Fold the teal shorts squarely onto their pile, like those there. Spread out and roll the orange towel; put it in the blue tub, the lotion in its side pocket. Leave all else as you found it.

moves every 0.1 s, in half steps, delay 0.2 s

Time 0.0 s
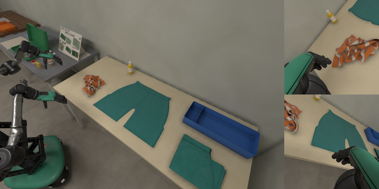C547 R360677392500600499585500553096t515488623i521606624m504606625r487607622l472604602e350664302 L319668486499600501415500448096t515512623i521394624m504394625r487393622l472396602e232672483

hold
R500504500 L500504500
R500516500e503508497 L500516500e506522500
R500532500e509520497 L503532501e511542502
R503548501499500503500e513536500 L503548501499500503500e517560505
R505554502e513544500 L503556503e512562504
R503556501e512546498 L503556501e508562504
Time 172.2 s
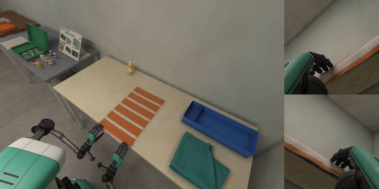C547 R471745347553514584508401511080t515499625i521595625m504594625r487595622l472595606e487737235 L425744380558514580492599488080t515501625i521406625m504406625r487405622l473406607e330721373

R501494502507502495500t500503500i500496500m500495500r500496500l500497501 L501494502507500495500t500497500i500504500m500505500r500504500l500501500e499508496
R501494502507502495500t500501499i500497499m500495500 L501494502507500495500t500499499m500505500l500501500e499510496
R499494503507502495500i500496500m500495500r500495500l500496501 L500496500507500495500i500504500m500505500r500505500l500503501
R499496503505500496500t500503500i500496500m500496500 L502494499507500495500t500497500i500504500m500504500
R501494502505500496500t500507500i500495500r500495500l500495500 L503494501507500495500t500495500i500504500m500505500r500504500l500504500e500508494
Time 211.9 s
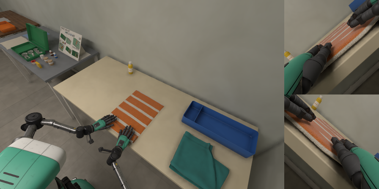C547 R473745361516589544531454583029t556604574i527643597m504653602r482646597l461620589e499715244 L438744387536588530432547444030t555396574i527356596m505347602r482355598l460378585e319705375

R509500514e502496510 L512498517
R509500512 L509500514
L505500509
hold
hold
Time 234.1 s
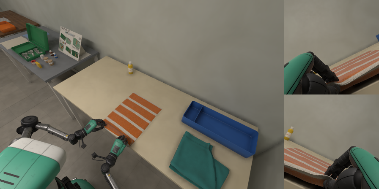C547 R469725355519567572541428556004t515533626i521553626m504552626r487547622l473549610e498717236 L433725382562567542460572444004t516467626i521448626m504447626r487452621l473451609e312707372

R509484512473500520500 L507486512473500518500
R509488514471500521500 L507490514471500521500
R512492515468500522500 L510492516470500524500
R512492517466500523500 L512492517468500524500t500482494r500501500
R513492519467500525500 L512492517467500525500
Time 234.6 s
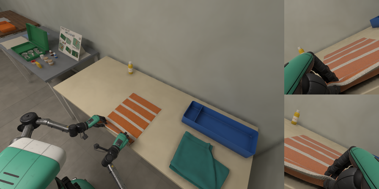C547 R471722358506584553551452571004t515533626i521553626m504552626r487547622l473549610e500710244 L435723384548585523449548429004t516467626i521449626m504448626r487452621l473451609e316701375

R513492519468500524500e501474544 L512494517466500523500
R512494517468500522500 L511494517468500522500
R514492516468500522500 L511494517468500524500e543478512
R513494519468500524500 L512496517468500524500e548478510
R516498520468500524500 L513500519468498524500
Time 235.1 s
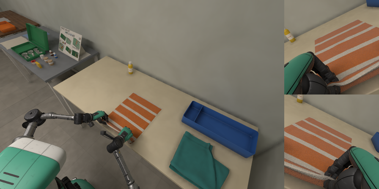C547 R474721361487596526558486580003t514534626i521552626m504552626r487547622l473549610e500705256 L437722387529596496442514420004t516467626i520449626m504448625r487453622l473451609e326696379

R513502519468500522500 L513502519470498524500
R513506519468500522500 L514504520470500522500
R514504520470500522500 L515504522470500522500
R516504520470500522500 L514506520468500522500
R515506518470500522500 L514506520470500524500
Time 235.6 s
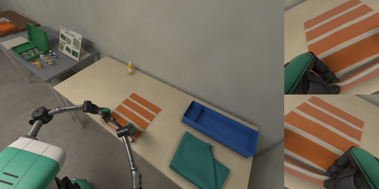C547 R477722365466594498557522579002t514534626i521552626m504551626r487547622l473549610e496701270 L440722391509594468443479421003t516467626i520449626m504449625r487453621l473451609e341693380

R513508519470500522500 L514508520472500523500
R513512519471500519500 L514512520471500521500
R515514518471500519500 L514514520471500521500
R513516519473500518500 L513514519473498520500
R512514515481500513500 L510512516482498515500
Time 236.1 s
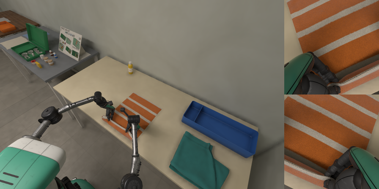C547 R480724370449582474550553569002t514534626i521552626m504551626r487547622l473549610e488696286 L443724395491582443450447431003t516467626i520450626m504449625r487453621l473451609e359692378

R509514512490500508500 L507510512490500508500
R508514510493500505500 L506510511495500504500
R508512510494500502500 L506510511495500504500
R506508506
hold
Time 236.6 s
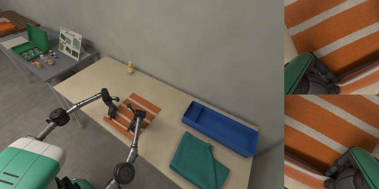C547 R482727373441572463543567561002t514534626i521551626m504551626r487547622l473549610e479692296 L445727398484572433456434440003t516467626i520450626m504449625r487453621l473451609e371690374

hold
R499498498500502500500
hold
hold
R503502503503498497500 L502502506504500499500
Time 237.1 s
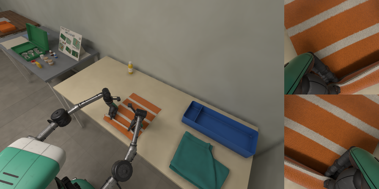C547 R482728373441572463544567560002t514534626i521551626m504551626r487547622l473549610e479692296 L446727399483572432456433440003t516467626i520450626m504449625r487453621l473451609e372690373

R504502505507498495500 L505502509507500495500
R505504507509500495500 L506502511509500495500
R505504507509500495500m500496498 L506502511509498495500
R504502505507500495500t502515496i499494498m500498499r500502500l499503500 L505500509507498495500t500485496i500504498m500502499r500497500l499498500
R503498503505500496500t501510497i500498499m500501499r500505500l499505500 L504498505505500496500t500490498i500499500m500499500r500494500l500496500
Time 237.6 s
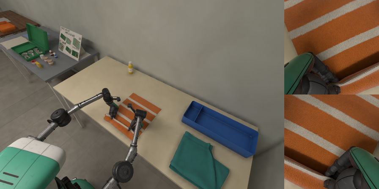C547 R483729375444575466545563563002t514534626i521552626m504551626r487547622l473549610e480693294 L447728401485575436455437437003t516467626i520450626m504449625r487453621l473451609e371690374

R503498503503500497500t501500498i500509500m500508499r500508500l499511500 L503496503505500496500t499498499i501489501m500493500r500489500l500490500
R503498503503500497500t501506498i500501499m500502499r500505500l500505500 L503496503t499493498i501493501m500497500r500494500l500495500
R501496504506500498500t501500499i500505498m500506500r500508500l500507500 L501496504504500499500t499499498i500491498m500493499r500492500l500495499
R501496502506500498500t500500499m500503500r500505500l501504500 L503496503503500497500t499497498i500498497m500498499r500498500l500497500
R503496501503500497500t500493499i499509498m500509500r500509500l500508500 L503496503505500496500t499503499i500493497m500493499r500494500l500493500
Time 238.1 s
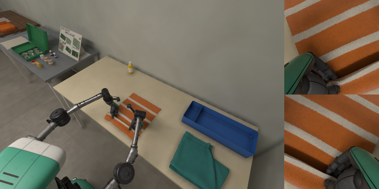C547 R484729376446578468547559566006t515536625i521557626m504556625r487555621l472557609e481694293 L448728403488578439453441434008t516465625i522441627m504443626r487444621l472443609e370690374

R503496503505500496500t500496500i500504500m500502500r500503500l500503500 L504496505505500496500i500495498m500497500l500494500
R503496508511500494500t500493500i500506501m500506500r500507500l500507500 L503496509511500494500t499510499i500492499m500493500r500492500l500491500
R505496509516500490500i500503501 L506496511516500490500t500507500i500497501m500496500e476496511
R509496512517500488500t500493500i500505500m500507500r500507500l500508500 L508496510517500488500t500507500i500496502m500494500r500493500l500493500
R509494512517500488500t500497500i500502500m500502500r500503500l500503500 L508492510516500486500t501505501i500497502m500495500r500495500l500494500
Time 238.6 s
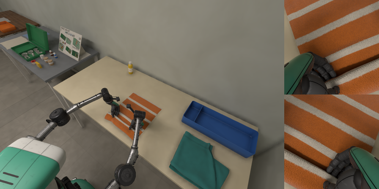C547 R485729377449582474549552570021t515529624i521566625m504565625r487565621l472567610e484695290 L449727405491582444451448430023t514471623i521432623m504434625r487435621l472433609e367690375

R505488507516500490500t500494500i500505500m500505500r500505500l500505500e518500479 L506486506515500488500t500505501i500496501m500495500r500495500l500495500
R503482501514500491500t500497500i500503500m500503500r500503500e520496478 L503482503514500491500l500496500
R502478499512500491500t500494500i500506500m500506500r500506500l500506500 L502478499512500491500t500504500i500496500m500496500r500496500l500496500
R499478498512500491500t500497500i500503500m500503500r500503500l500503500 L499478498512500491500i500498500m500498500r500498500l500498500
R493480492515500488500t500494500i500505500m500505500r500505500l500505500 L493480492515500488500t500505500i500496500m500496500r500495500l500496500
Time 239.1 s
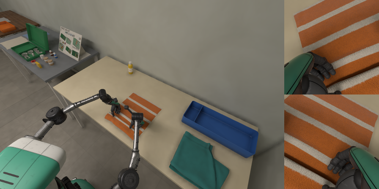C547 R487726380458590486554537576034t515522624i521571625m504572625r487572621l472574610e488696285 L451725407500590456446463424036t515478624i521427625m504427625r487427621l472425609e361690377

R487484481519500487500t500497500i500502500m500502500r500502500l500502500 L485484482518500485500t500503500i500498500m500498500r500498500l500498500
R483486476520500486500t500495500i500505500m500505500r500505500l500505500 L483486476520500484500t500505500i500495500m500495500r500495500l500495500
R482486475522500485500t500498500i500503500m500503500r500503500l500502500 L482484475520500484500t500502500i500498500m500498500r500498500l500498500
R482486475522500485500t500494500i500506500m500506500r500506500l501506499 L482488475520500486500t500506500i500494500m500495500r500494500l500494500
R482490475520500486500t500498500i500502500m500502500r500502500l501502499 L482490475520500486500t500502500i500498500m500498500r500498500l500498500
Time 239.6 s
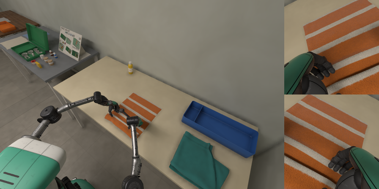C547 R485722377469595500557519580048t515516624i521578625m504578625r487579622l472581610e495699275 L449721404510595471443481420048t515484624i521422625m504421625r487421621l472419609e348691380

R479494471520500486500t500494500i500505500m500505500r500506500l500505500 L479494471520502484500t501506500i500494500m500494500r500494500l500495500
R476502468522500484500t500498500i500502500m500502500r500502500l500502500 L476500468522502484500t501502500i500498500m500498500r500498500l500499500e440504498
R474506465522500484500t500494500i500506500m500506500r500506500l500505500 L474506465522500484500t500506500i500494500m500494500r500494500l500495500
R474506465522500484500t500498500i500502500m500501500r500501500l500501500 L476506462522500484500t500502500i500498500m500498500r500498500l500498500
R476506464524500483500t500494500i500506500m500506500r500506500l501502500 L476506462522500484500t500506500i500494500m500494500r500494500l501495499
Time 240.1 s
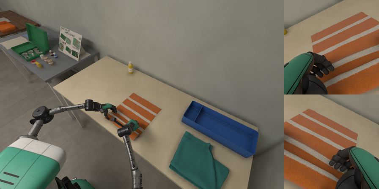C547 R480721370483597519558494581059t515510624i521584625m504584625r487585622l472587609e499703262 L444719398524597490442506419059t515490624i521416625m504416625r487415621l472414609e333693380

R478506468522500485500l500504499e507508450 L475506467522502484500t500505500l500496499
R484504480514500491500 L484504478513502489500l500497499
R493502492
hold
hold
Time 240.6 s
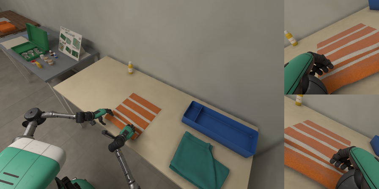C547 R475722364494593536556473578072t514504624i521590625m504590625r487591622l472592608e501705252 L439720390536593506444526421072t515497624i522409625m504410625r487409622l472408608e324695378

hold
hold
L499498498
R500498500 L499498498
hold
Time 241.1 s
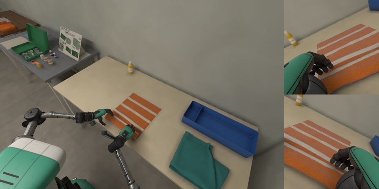C547 R476722364494593535556474578072t514504624i521590625m504591625r487591622l472592608e501705252 L440721391536593505444526421073t515497624i522409625m504410625r487409621l472407608e324695378

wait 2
R501506502493500505500 L504508505495500504500
R501516504488500509500 L506516511489500510500
R501520504485498512500 L509522512485500512500
R503520503485500512500 L508520510485500512500
R503516501490500508500 L504518505490500508500
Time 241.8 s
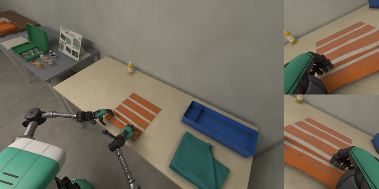C547 R476724364490595530557481580072t514504624i521590625m504591625r487591622l472592608e500705254 L440723392531595500443519420073t515497624i522409625m504410625r487409621l472407608e327695379

R500516500495500504500 L501514502
R499516498 L498516501498500501500
R497514499 L497514499
R494510494502500499500 L495510491502498499500
R491506486505500496500 L490506484505498496500
